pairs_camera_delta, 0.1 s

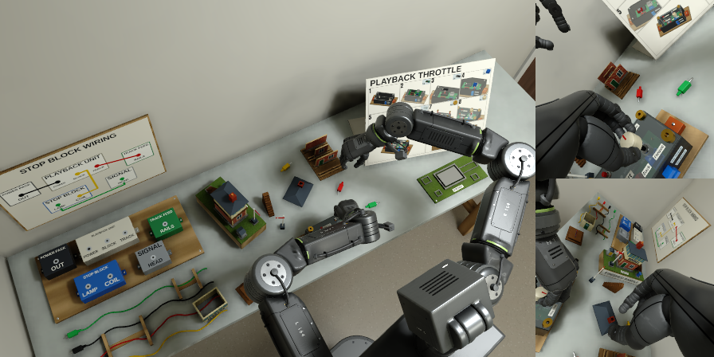R 230 -35 1367, -2 49 87, -98 14 -11, 9, tips 13 24 104, 13 55 105, 6 37 62, -8 34 55, -18 33 50. L 230 120 1423, -1 48 88, 18 86 -47, 15, tips 12 -24 105, 20 -51 105, 5 -52 105, -8 -36 47, -18 -35 43. Base. Camera 2256, 2 -49 -87

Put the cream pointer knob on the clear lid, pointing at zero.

R: position x=+0 y=+0 z=+0 thumb thumb_x=-1 thumb_y=+0 thumb_z=+0 index index_x=+0 index_y=+0 index_z=+0 middle middle_x=+0 middle_y=+0 middle_z=+0 ring ring_x=+0 ring_y=+0 ring_z=+0 little little_x=+0 little_y=+0 little_z=+0 | L: position x=+0 y=+0 z=+2 rotation rx=+0.0 ry=-0.1 rz=-0.2 grip=-15 thumb thumb_x=+0 thumb_y=-7 thumb_z=-2 index index_x=-1 index_y=+3 index_z=-1 middle middle_x=+0 middle_y=+4 middle_z=-2 ring ring_x=-1 ring_y=+0 ring_z=+0 little little_x=+0 little_y=+0 little_z=+0
